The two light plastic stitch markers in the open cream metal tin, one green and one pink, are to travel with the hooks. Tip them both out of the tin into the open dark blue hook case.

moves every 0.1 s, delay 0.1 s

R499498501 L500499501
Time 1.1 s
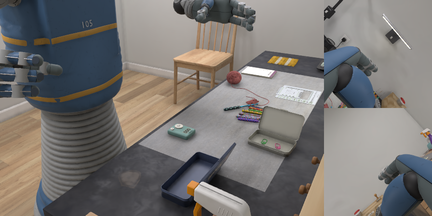C526 R434552412599512508512464407154t526483696i537667699m507668700r478668694e341462416 L558547536498513401400504502154t526517696i537333699m507332700r478331694e538469676

Ri499500500m500497500
Ri496500500m500469498r500484502
Ri493500499m501431477r500434490 L499498502
Ri492500499m503416440r502408454
Ri494501499m503442434r504425417
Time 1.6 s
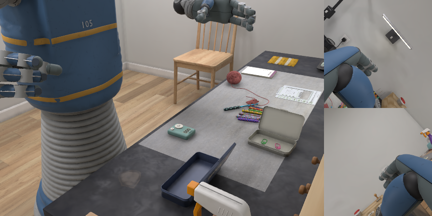C526 R434552412599512508512464407139t526483696i533666698m507628694r478639695e341462416 L558547536498514401400504502154t526517696i537333699m507332700r478331694e538469676

Rm502477456r504468429
Ri499500500m501495483
Rm501499491
Rt500501500i500499500m500500493r500500498
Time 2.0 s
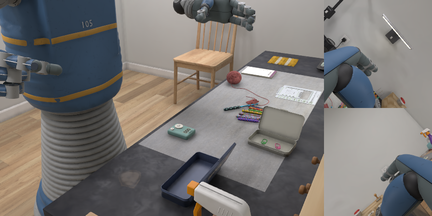C526 R434552412599512508512464407111t527482696i527668697m510570627r482565609e341462416 L558547536498514401400504502154t526517696i537333699m507332700r478331694e537469677

R509499504499500501500i500498501
R524498508499500502500t500512503i500488503m500500496r500500497
R540498512498499505500t500504501i500496501m500500499r499500500
R551498513496499510500m500500501r500500501
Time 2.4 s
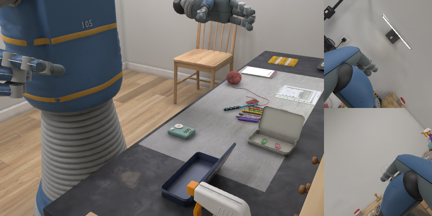C526 R437552413599513508512464408105t527486697i527663699m510570619r482565606e342463415 L558547536498514401400504502154t526517696i537333699m507332700r478331694e537469677

R557499515494498514500
R560499516493497517500t500499500
R561501516493497519500
R561501517493498519500
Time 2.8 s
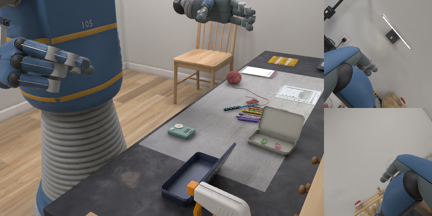C526 R457553417596527509519461410103t527487698i527662699m510570620r482565607e353457417 L558547536498514401400504502154t526517696i537333699m507332700r478331694e538469676

R560502518493498519500
R560503518493498518500
R560504517492498518500e571465542
R561505516492498517500e572468548
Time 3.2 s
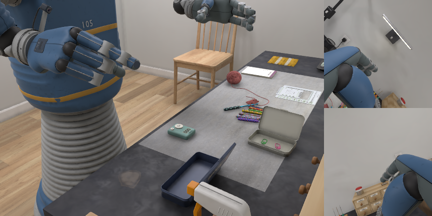C526 R479556423587549509531460414103t527487698i527662699m510570620r482565607e373444426 L558547536499513401400504502154t526517696i537333699m507332700r478331694e538469676

R561506516493498517500e571471554
R561507516493498517500e567476558
R560508516492498517500
R560509516492498517500
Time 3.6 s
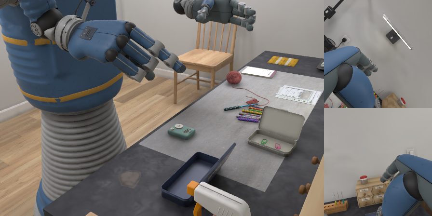C526 R501560428575566507542461418103t527487698i527662699m510570620r482565607e397434443 L558547537499513401400504502154t526517696i537333699m507332700r478331694e537469677

R560509516492498517500
R561510515492498517500
R560511515492498518500
R560512515491499518500
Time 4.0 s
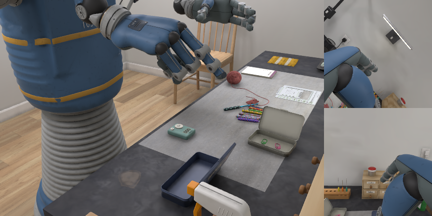C526 R523566433558581504553465423103t527487698i527662699m510570620r482565607e418429465 L558547537499513401400504502154t526517696i537333699m507332700r478331694e537469677

R560512516491499518500e561520579
R560513517490498517500e558529574
R550512515492498514500e548531560
R534508511493499509500e536527546
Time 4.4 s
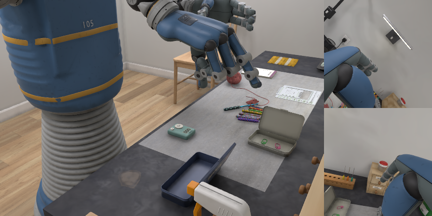C526 R544572438537593498563473427103t527487698i527662699m510570620r482565607e437434490 L558547537499513401400504502154t526517696i537333699m507332700r478331694e537469676

R520503506494500505500e525521533 L498498499
R513501504495499503500
R513502503496499503500e517518516
R513503502497499503500e515517508
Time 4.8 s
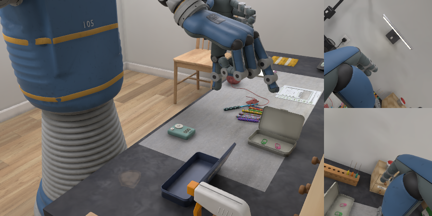C526 R554576441526596493567477430103t527487698i527662699m510570620r482565607e446440504 L558547537498513401400504502154t526517696i537333699m507332700r478331694e538469676

R514503503497500504500e513516501
R513504504497500504500e512515498
R513503505497499504500e511515496 L498498500
R513503504497499504500e512516495
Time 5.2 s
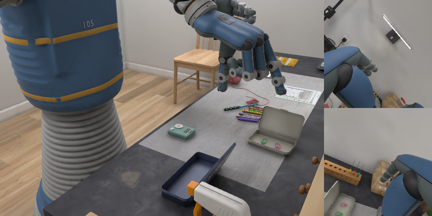C526 R559578442521597490569478431103t527487698i527662699m510570620r482565607e449444505 L558547537498513401400504502154t526517696i537333699m507332700r478331694e538469676

R513504503498499504500e511516492
R513504504498499505500e510516487
R513505504498498505500e508515477
R512505504498498505500e506515469
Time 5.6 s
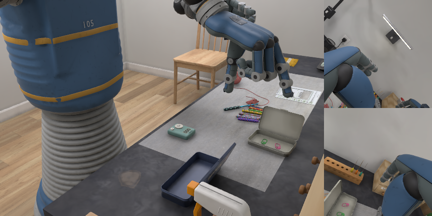C526 R564580443514598488571481432103t527487698i527662699m510570620r482565607e452448504 L558547537498513401400504502154t526517696i537333699m507332700r478331694e537469676

R512504503498499505500e506517465
R516506505497499506500e509525460
R525511507495498511500e516544453
R532517509494497515500e524565455
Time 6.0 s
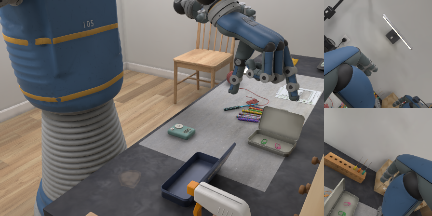C526 R569582445506599485573485433103t527487698i527662699m510570620r482565607e453452493 L558547537498514401400504502154t526517696i537333699m507332700r478331694e537469676

R532520507494497517500e530577471
R527520506494497515500e531577493
R522521505495497511500e528573506
R517523506496497507500e523569509
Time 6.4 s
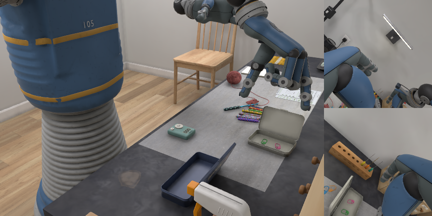C526 R579589447485596478577497436103t526487698i527662699m510570620r482565607e462475482 L558547537499514401400504502154t526517696i537333699m507332700r478331694e537469676

R510519503497498503500e515552508
R504510501e508531503
Re503513501
hold
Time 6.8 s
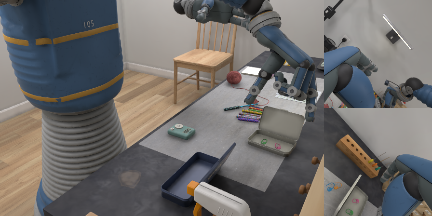C526 R584596448477594474578502437103t526487698i527662699m510570620r482565607e468492484 L558547537498514401400504502154t526517696i537333699m507332700r478331694e537469676

hold
hold
hold
hold
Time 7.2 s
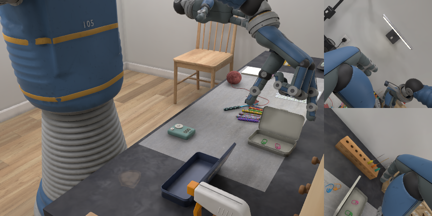C526 R584596448479594473578500438103t526487698i527662699m510570620r482565607e467491483 L558547537498513401400504502154t526517696i537333699m507332700r478331694e537469676

hold
R497511502
R497525504
R496541505e509543504
R497545504499501500500e506549504
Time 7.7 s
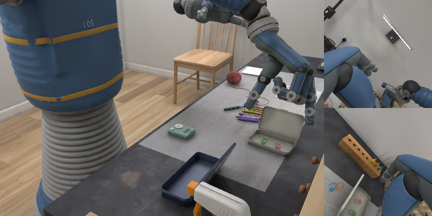C526 R584602449478594474578501438103t526487698i527662699m510570620r482565607e468494483 L558547537498513401400504502154t526517696i537333699m507332700r478331694e538469676

R497544503
R497539502
R497533501500500499500
R497527501
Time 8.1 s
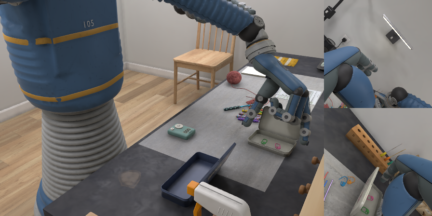C526 R584618450477594474577501437103t526487698i527662699m510570620r482565607e470507484 L558547537498514401400504502154t526517696i537333699m507332700r478331694e538469676

R497521501
R497515501
R497508500
hold
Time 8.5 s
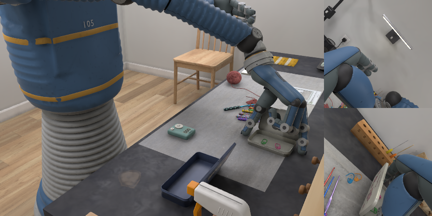C526 R584625450478594473577500437104t526486697i526662698m510570620r482565607e470514485 L558547537498513401400504502154t526517696i537333699m507332700r478331694e537469676

hold
hold
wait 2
Rt502501500i502500500
Ri502499501
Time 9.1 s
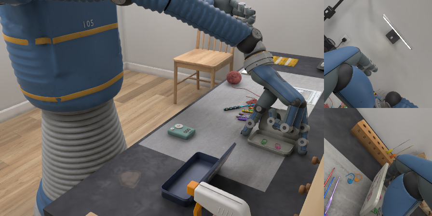C526 R584625450478594473577500436105t525486697i526662698m510570620r482565607e470515486 L558547537498513401400504502154t526517696i537333699m507332700r478331694e538469676

Rt502502501i502496502
Ri503495501
Ri503495501
Rt503503500i503495501
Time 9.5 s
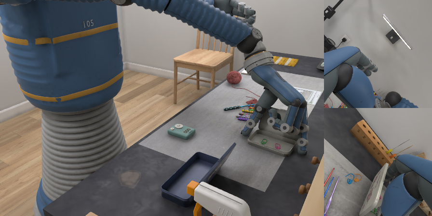C526 R584625450479594473577499436105t526485697i526661699m510570620r482565607e470515486 L558547537498513401400504502154t526517696i537333699m507332700r478331694e538469676

R495502501t502504501i502491503
R495498502t502507502i502489504
R495497502t500514502i500484502
Rt500515501i500488500
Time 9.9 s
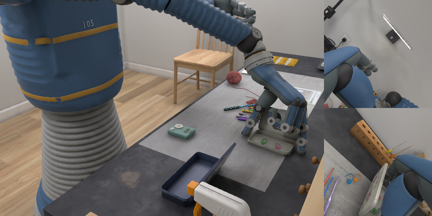C526 R584624450479594473577499437099t527488698i527656701m510570620r482565607e470514485 L558547537498513401400504502154t526517696i537333699m507332700r478331694e538469676

hold
Rt500509499i500500499
Rt501501501i500498501m500500499r500500499
R497500500t501506502i501491502m500500495r500500496
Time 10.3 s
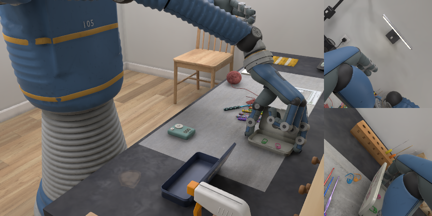C526 R584624450478594473577500437084t525500698i526650700m510570620r482565607e470513485 L558547537498513401400504502154t526517696i537333699m507332700r478331694e538469676

Rt501511502i501485502m500499495r500500495
Rt501513501m500499495r500500495
R496495501m501500495r500500495
R496487500i501486501m501500495r500500495
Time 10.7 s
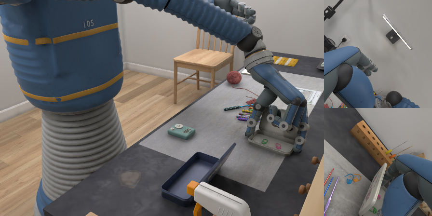C526 R584624450478594473577500437083t525500699i526648700m510569614r482565601e470513485 L558547537498513401400504502154t526517696i537333699m507332700r478331694e538469676

R494477499501503498500m500500495r500501496
R492466496503507495500t501513501m500500495r500501496
R488464496505512492500m500500495r500501496
R487466494506515490500m500500495r500501496
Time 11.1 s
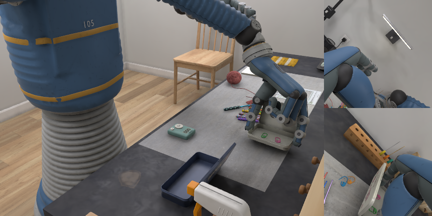C526 R583616449481595476574498433083t526499698i526647700m511570607r482566595e469506483 L558547537498513401400504502154t526517696i537333699m507332700r478331694e538469676

R486471494507517490500e494476493
R486474493507517489500m500502497r500502498e494478493
R485475492507518489500
R483475492507518489500t500513501r499502498
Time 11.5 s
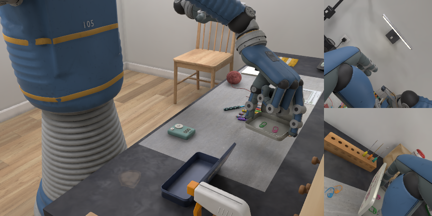C526 R579607447492599486558493419084t526499698i526647700m511571602r482568591e466490478 L558547537498513401400504502154t526517696i537333699m507332700r478331694e537469677

R482476492507518490500
R482477491507517490500
R481478491506517490500
R480479490506517490500
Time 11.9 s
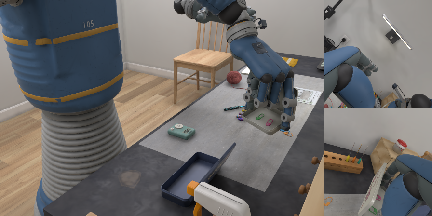C526 R574599445505600495538493408084t526499698i526647700m511572601r481569590e461478475 L558547537498513401400504502154t526517696i537333699m507332700r478331694e537469677

R479480490506518490500
R479481489506518490500
R478482489506518489500
R478484489506517489500
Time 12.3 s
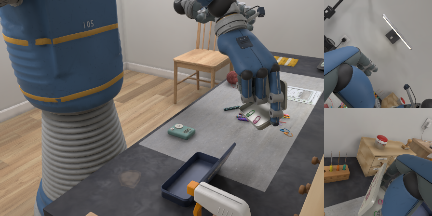C526 R567593442520598499516496401084t526499698i526647700m511572601r481569590e455468472 L558547537498513401400504502154t526517696i537333699m507332700r478331694e537469677

R477486488506517489500
R477487488506517490500e492488496
R476488488506518490500
R476490488506518490500
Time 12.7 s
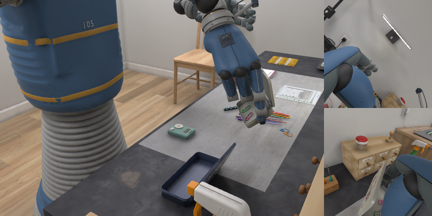C526 R560588437534594501495503400084t526499698i526647700m511572601r481569590e450459470 L558547537498513401400504502154t526517696i537333699m507332700r478331694e537469677

R476493487505518489500
R477495487505518489500
R477497486505518489500
R477498486505517490500
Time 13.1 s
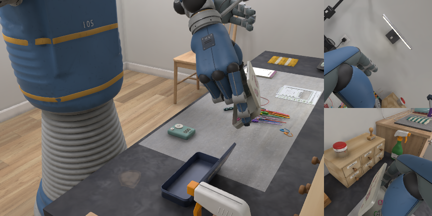C526 R553586433548588497473512404084t526499698i526647700m511572601r481569590e445453470 L558547537498513401400504502154t526517696i537333699m507332700r478331694e537469677

R482499489503513493500
R489500494502507497500
hold
hold
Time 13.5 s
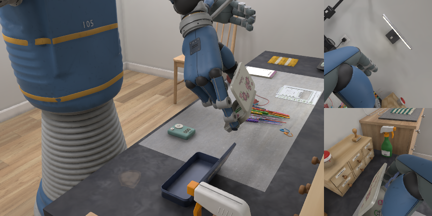C526 R548585429555583493461519410084t526499698i526647700m511572601r481569590e443451469 L558547537498513401400504502154t526517696i537333699m507332700r478331694e537469677

R499498500
hold
hold
hold
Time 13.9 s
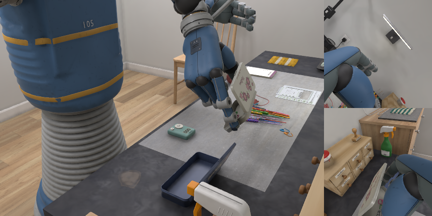C526 R548585429554584493461518410084t526499698i526647700m511572601r481569590e443451468 L558547537498513401400504502154t526517696i537333699m507332700r478331694e537469677

R497497500
hold
hold
hold
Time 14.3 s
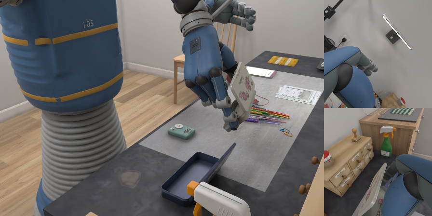C526 R548585429554584493461518410084t526499698i526647700m511572601r481569590e443451468 L558547537498513401400504502154t526517696i537333699m507332700r478331694e537469677

hold
R490502494501506495500
R482506489503513491500t499513501i502487501
R475510485504517488500
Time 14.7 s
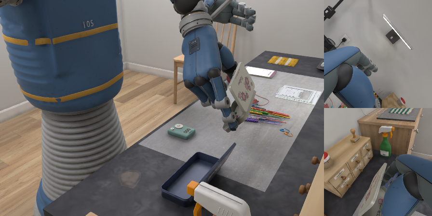C526 R547586428556582492458520411084t526499698i526647700m511572601r481569590e443451468 L558547537498513401400504502154t526517696i537333699m507332700r478331694e537469677

R476510485505518487500
R476511484504518488500e504506498
R477511484504518488500e505508498
R477512484504518489500e505509497
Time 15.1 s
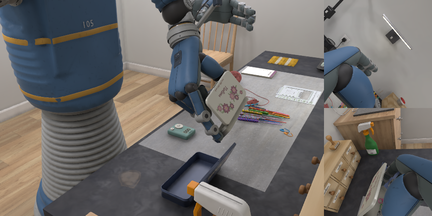C526 R539589422567573482444533424084t525499698i527646701m511572601r481569590e442450468 L558547537498513401400504502154t526517696i537333699m507332700r478331694e537469677

R478512484504518489500e505511494
R477513483504518489500t502514502i500488501e505512493
R478513483504518489500e505513491
R478515482504518489500e505515490
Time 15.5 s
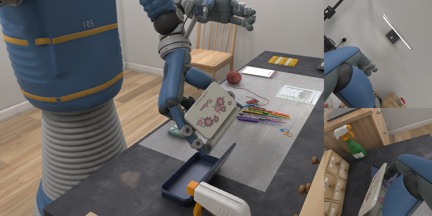C526 R532594415572563470434546440084t525499698i527647700m511572601r481569590e443452467 L558547537498513401400504502154t526517696i537333699m507332700r478331694e537469677

R477516481504518489500e504515488
R477516480503514492500e503515487
R479514481501509494500
R484511488496504493500
